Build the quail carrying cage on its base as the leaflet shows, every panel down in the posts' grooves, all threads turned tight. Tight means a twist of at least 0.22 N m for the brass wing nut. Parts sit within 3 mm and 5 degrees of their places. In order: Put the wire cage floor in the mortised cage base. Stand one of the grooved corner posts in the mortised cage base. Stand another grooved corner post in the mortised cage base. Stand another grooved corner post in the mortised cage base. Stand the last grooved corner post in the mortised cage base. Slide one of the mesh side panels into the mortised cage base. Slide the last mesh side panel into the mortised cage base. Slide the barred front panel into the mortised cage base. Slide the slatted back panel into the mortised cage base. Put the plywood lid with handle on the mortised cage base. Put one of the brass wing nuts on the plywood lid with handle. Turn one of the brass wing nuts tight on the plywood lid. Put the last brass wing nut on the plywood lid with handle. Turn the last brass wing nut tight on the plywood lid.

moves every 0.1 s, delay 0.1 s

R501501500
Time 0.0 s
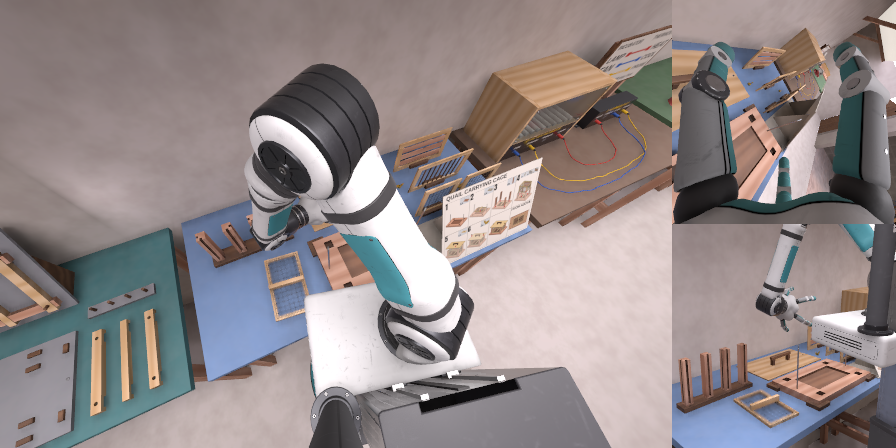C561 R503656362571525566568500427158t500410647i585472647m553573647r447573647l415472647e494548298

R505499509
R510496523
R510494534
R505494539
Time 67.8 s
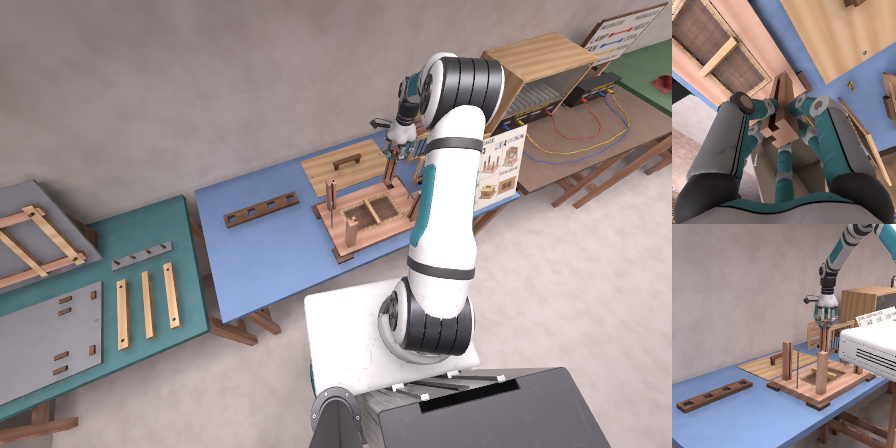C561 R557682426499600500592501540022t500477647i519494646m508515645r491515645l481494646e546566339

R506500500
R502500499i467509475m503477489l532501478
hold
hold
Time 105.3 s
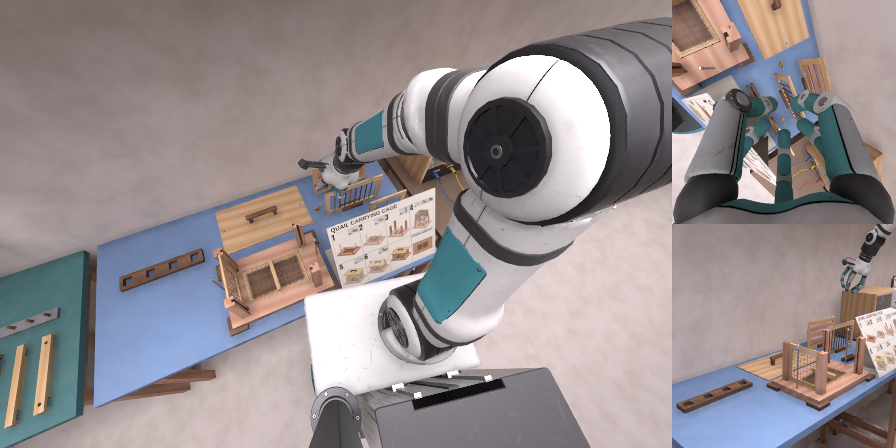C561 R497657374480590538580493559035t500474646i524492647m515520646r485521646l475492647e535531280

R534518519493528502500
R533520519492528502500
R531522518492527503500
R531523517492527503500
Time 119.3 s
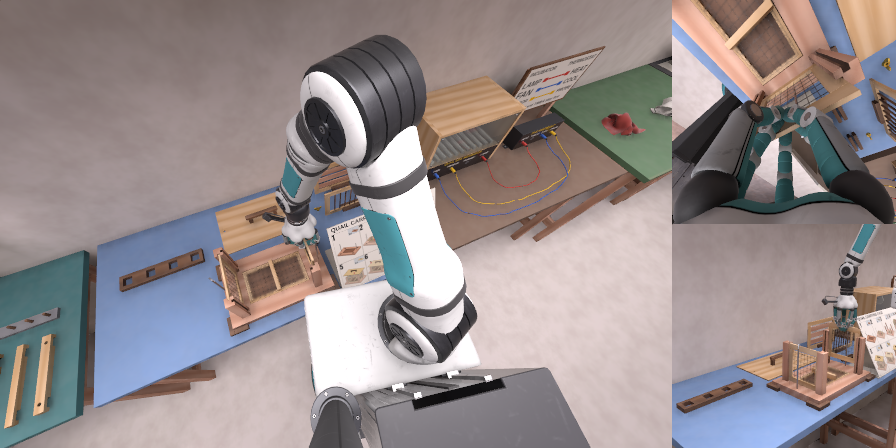C561 R471698342498600499592502540019t500488646i508498647m511517647r490517646l493499649e505546307

R501519499
R501514499
R501509500
R501504500
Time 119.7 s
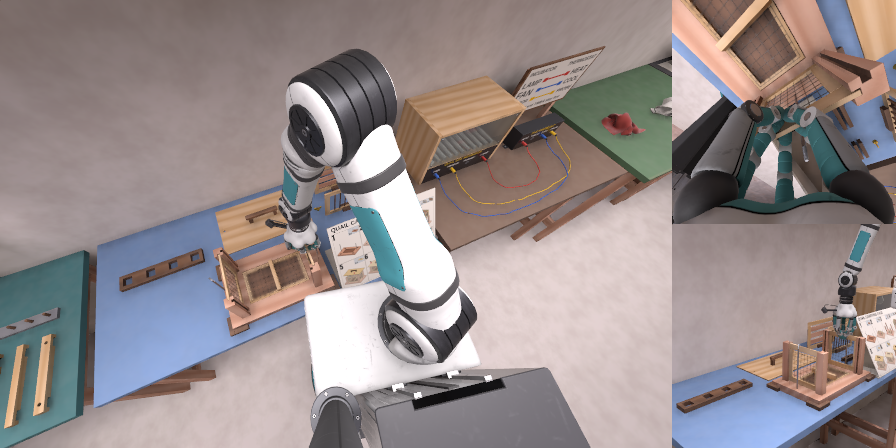C561 R471707342498600499592502539019t500488646i508498647m511517647r490517646l493499649e501551312

Rl505504497
hold
hold
hold
Ri497503498
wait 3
Rt500502499
Rt500498499i502502499m500497498r500497499l499502498
Rt500489500i512498500m503501499r497501500l488499499
Rt500484500i518496500m505503500r495503500l480496500
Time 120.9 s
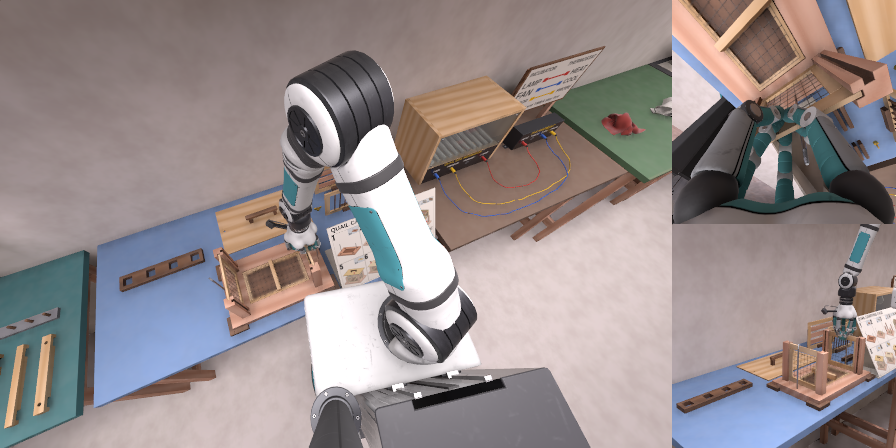C561 R471707342498600499592502539019t500488646i508498646m510517646r490517646l493498649e500552312

Rt500486501i518496501m505503501r495503500l478495501
Rt500493501i513496501m504503501r496503501l484495499
Ri505498501m501501501l495497499
Rt500501500i500499500r500501500l501499498
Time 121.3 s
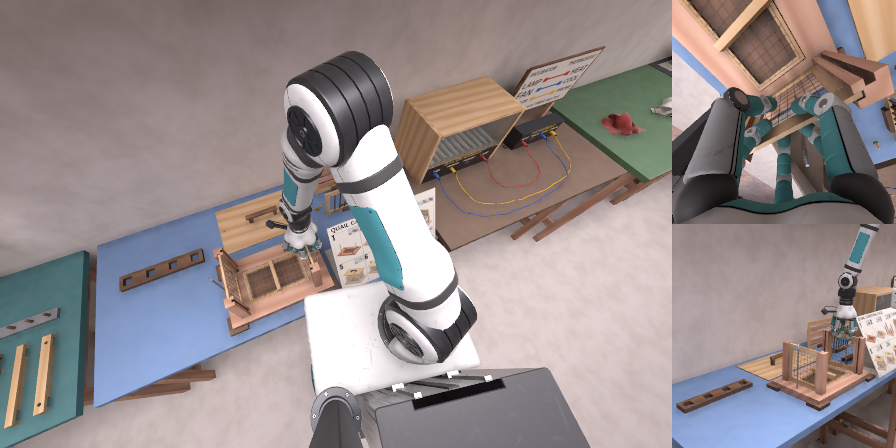C561 R471708342498600499592502540035t500473646i524495646m514520646r486520646l475495648e500552313

Rt500501500l503500500
Rt500501500i498499500
Rl502500500
R501499500
R501492500t500501501i499499500l501499500
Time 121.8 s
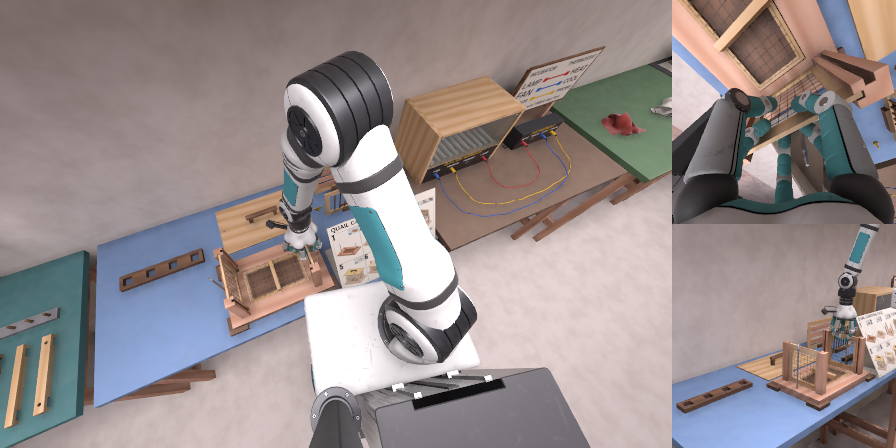C561 R471708342498600499592502540036t500473646i525493647m515520647r485521646l475493647e500552313

R501484499
R501477500499497500500
R501473502498493499500t500501500
R502471508497489498500
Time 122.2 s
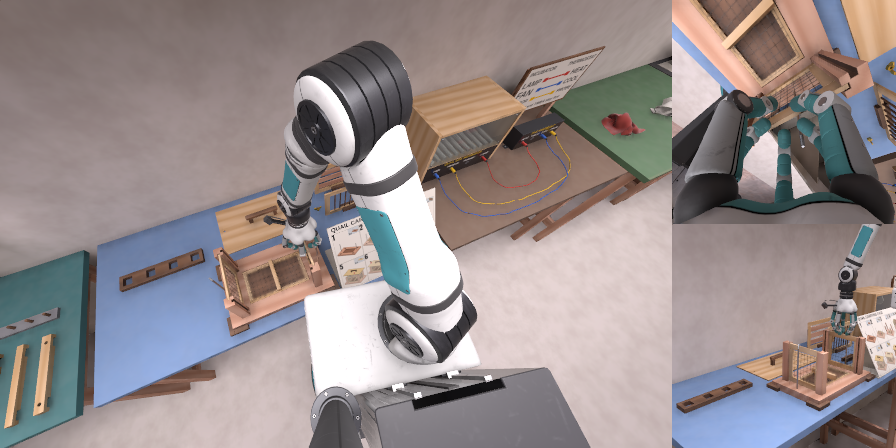C561 R471701342498600499591503541035t500474647i525492647m515520647r485521646l475492647e504548309

R503473514497485498500
R506480525498482498500
R510489535499481498500
R514498541501479497500
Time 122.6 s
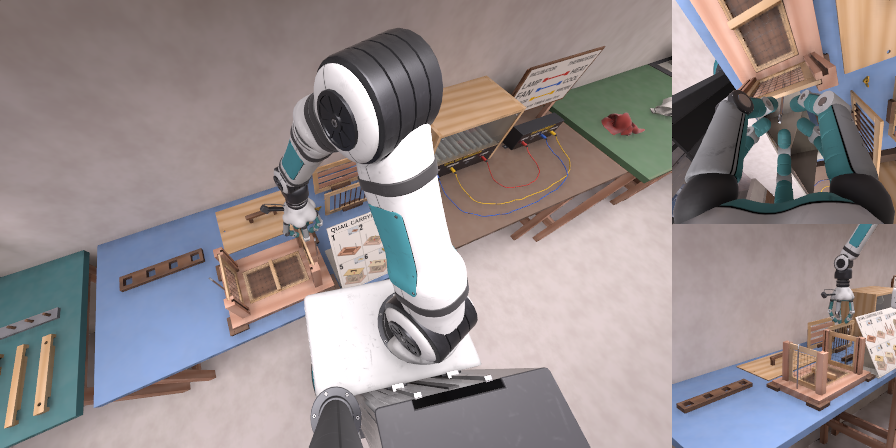C561 R473689351502600495578502563035t500475647i524492647m515520647r485521646l475492647e509544306

R519503544503477496500
R524505544505477495500
R527506542506477494500
R527506539504478491500
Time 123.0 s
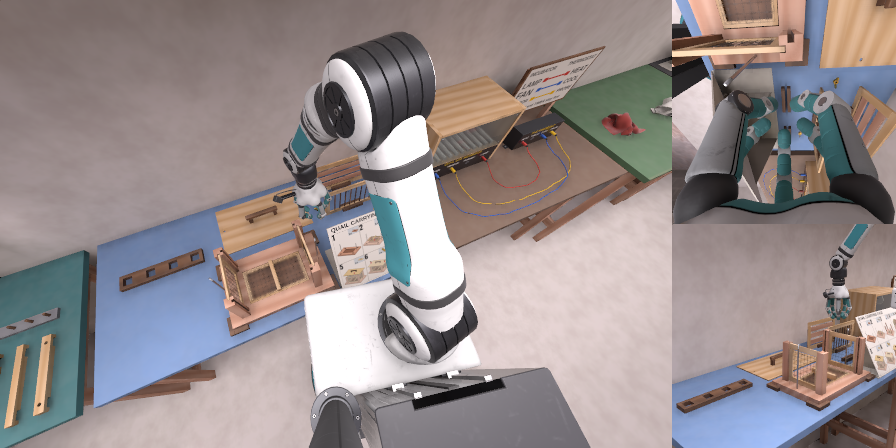C561 R482689371509600501551494586035t500475647i524492647m515520647r485521646l475492647e511548314

R528505537501479489500
R527505534498480488500
R526506531496481488500
R526507531495481488500
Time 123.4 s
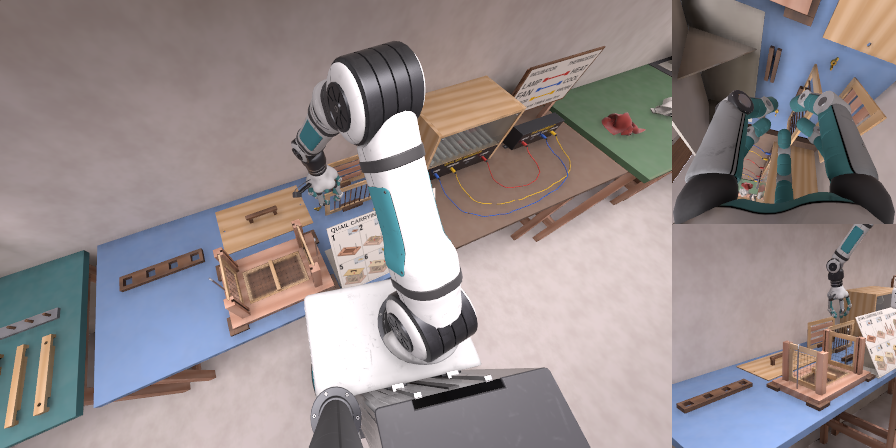C561 R495691387523597505520490598035t500475647i524492647m515520647r485521646l475492647e511554322

R527508532494481489500
R529510533495479489500
R529512533497478490500
R527512532499479492500
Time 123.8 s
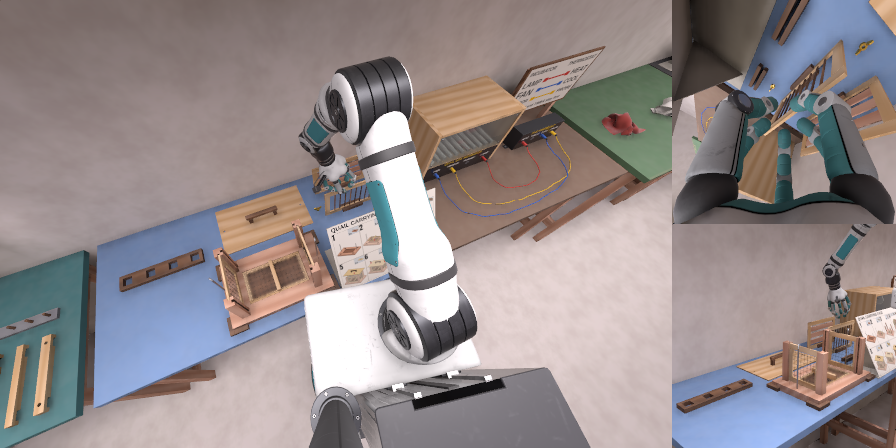C561 R508695402538592506487499599035t500475647i524492647m515520647r485521646l475492647e512563332

R525512529501481494500
R518510521503485496500
R511508512503490497500
R505505505
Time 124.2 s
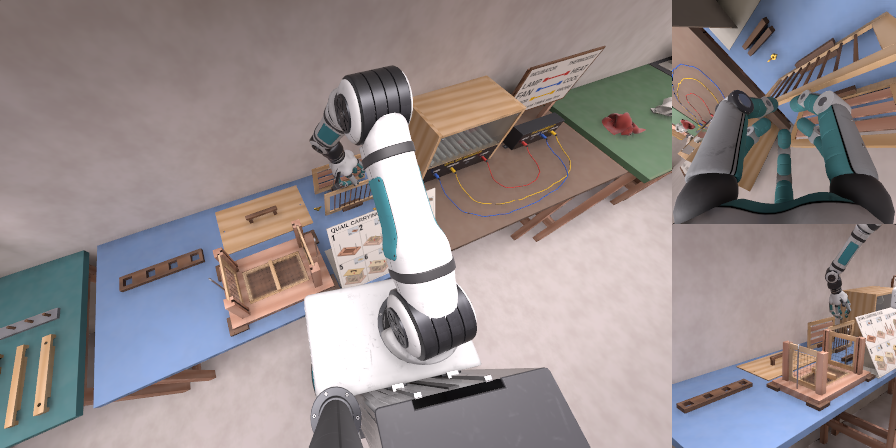C561 R517699413542589517463500593035t500475647i524492647m515520647r485521646l475492647e514569338

R502502501501498499500
hold
hold
R501501499
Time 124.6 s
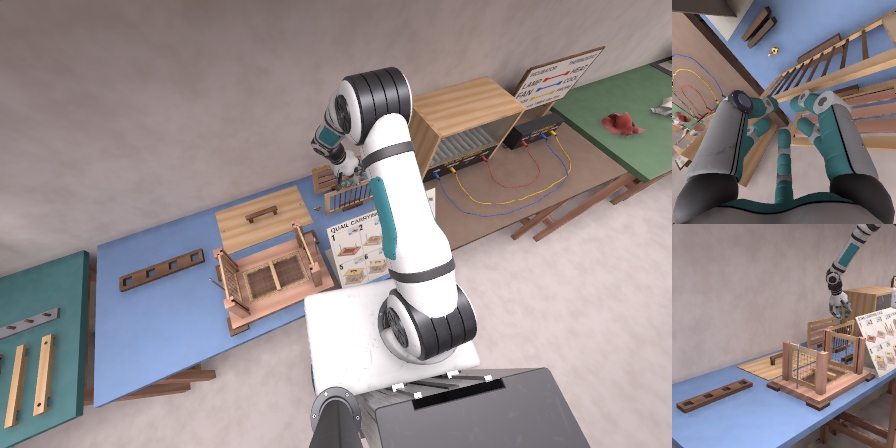C561 R518700415543588519460500591035t500475647i524492647m515520647r485521646l475492647e514569338

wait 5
R500500498
hold
hold
hold
R502513495501501501500t500497500i502500500m502502500r498502501l498499500
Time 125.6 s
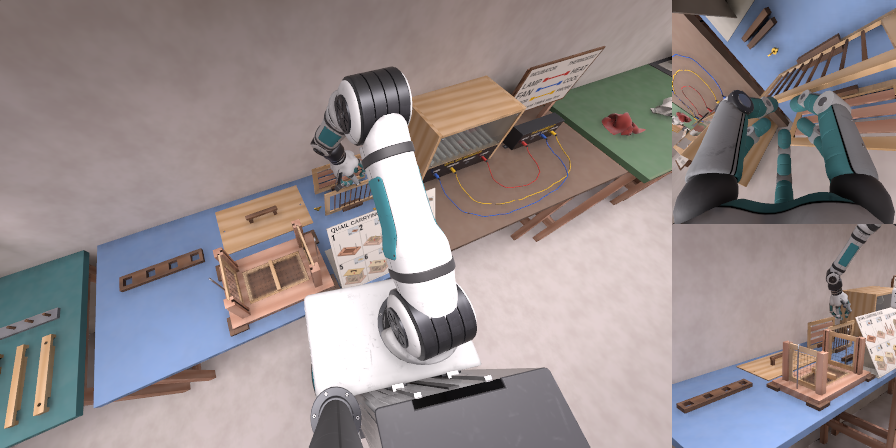C561 R518700414543588519460500592035t500475647i524492647m515520647r485521646l475492647e514569338

R502524491502501502500t500495500i505499500m503504500r497504501l496499500
R501527494502501501500
R500524498i503499500r498502500
R501519499
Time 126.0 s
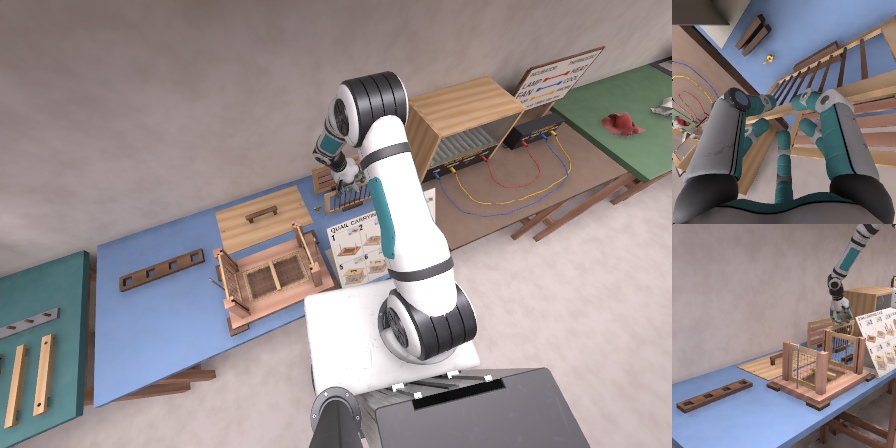C561 R518707412542588520461497592041t500471647i527491647m517523647r484523647l473491647e513573340

R501513499
R501507499
hold
hold
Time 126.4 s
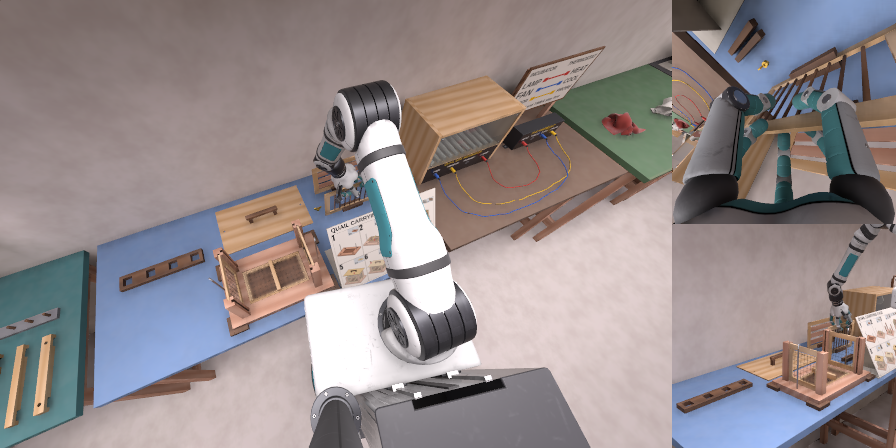C561 R518714412542588521461497592044t500470647i529491647m518524647r482524647l472491647e512577342

Rt500503500i498501500m498498500r501498500l503501500
Rt500506500i495502500m496495500r503495500l506502500
hold
Rt500506500i495501500m496495500r504495500l506502500
Rt500506500i494501500m496495500r504495500l506502500
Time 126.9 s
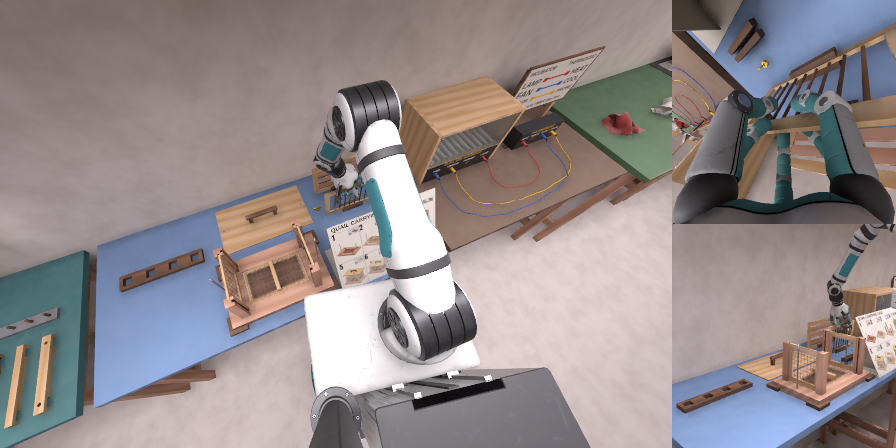C561 R518714412542588521461497592034t500475647i525492647m515520647r485520647l476492647e512577342

Rt500506500i495501500m496495500r504495500l506502500
Rt500506499i494502499m496495499r504495499l506502499
Rt500506499i494502499m496494499r504495499l507502499
Rt500506499m496495499r504495499l506502499
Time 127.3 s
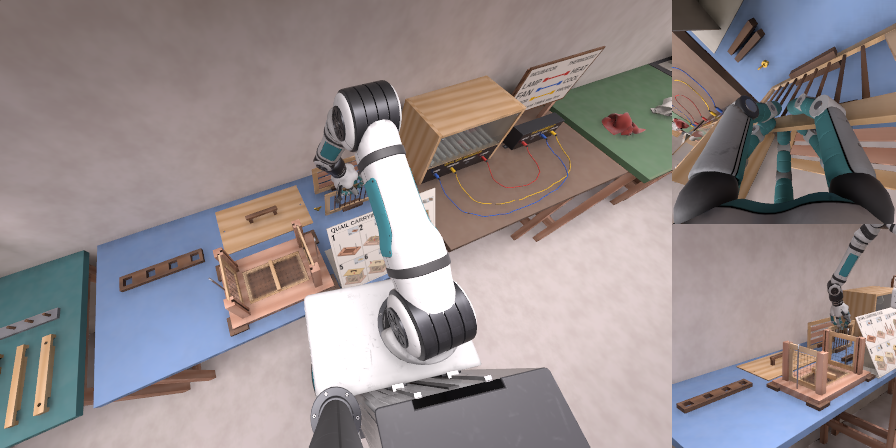C561 R518714412542588521461497592021t500482647i519494647m511515647r489515647l483494647e512577342

Rt500505500i496502500m500499499r500499500l506502499
Rt500504500i496502500l506503499
Rt500504500i495502500m501500499r499501499l506504499
Rt500505500i495503499l506503499
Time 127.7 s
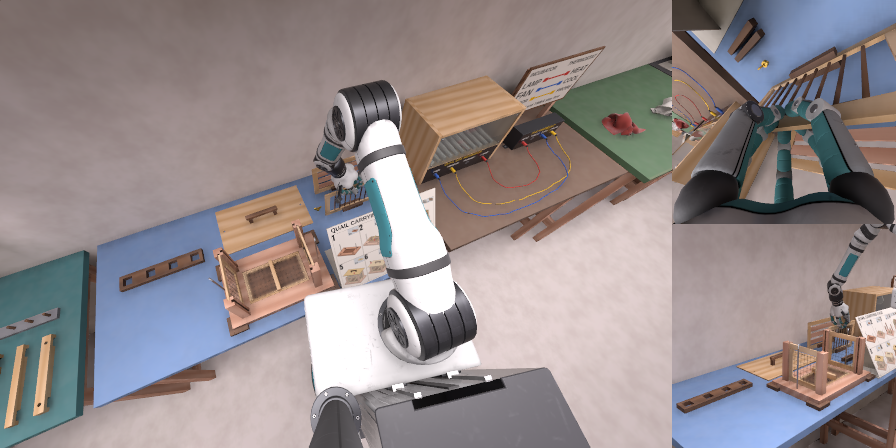C561 R518714412542588521461497592016t500488646i515494647m510515647r490514647l487494647e512577342

Rt500505500i494503500l507503499
Rt500505500i494503500l508503501
Rt500506499i493502499l509503500
Rt500505499i491503501
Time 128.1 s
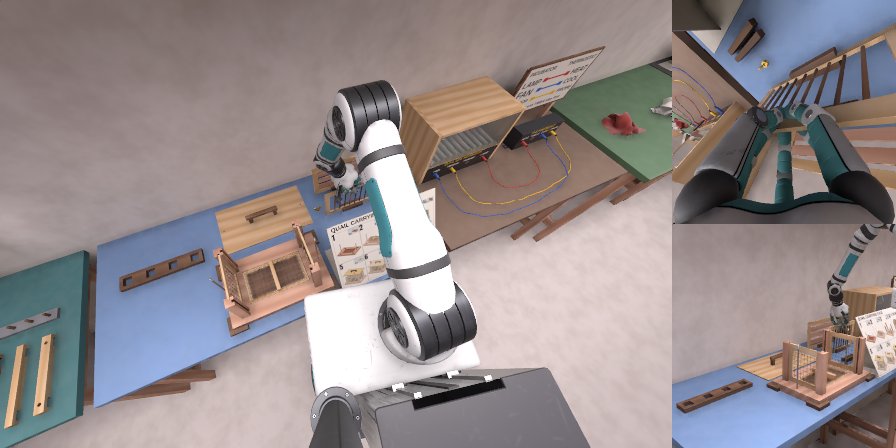C561 R518714412542588521461497592016t500491648i512496649m510516647r489516647l489496651e512577342

Rt500505497i491503497m498495498r502496498l510503494
Rt500506496i492503493m497494497r502494497l511503493
Ri492502492
Rr502495498l510503494
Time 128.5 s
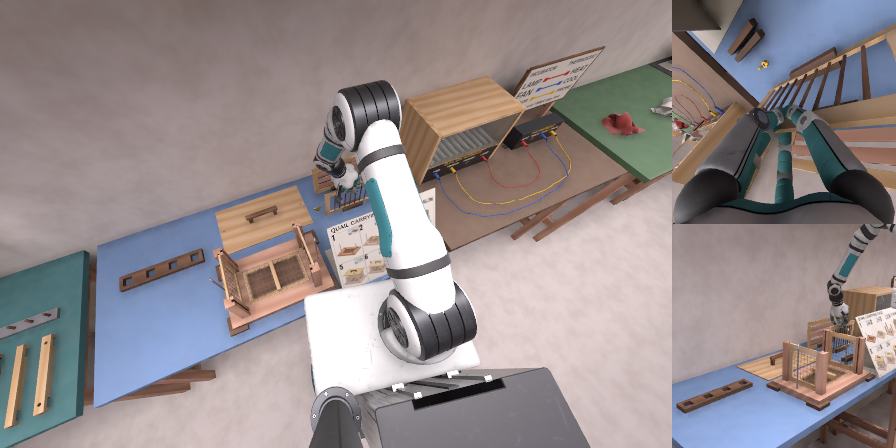C561 R518714412542588521461497592015t500492648i510497649m510516647r490516646l490497650e512577342

Rt500504497i493502495
Rl509503495
R500499499
R500492499l508504495
R500483499i493502496
R498475497i494503496
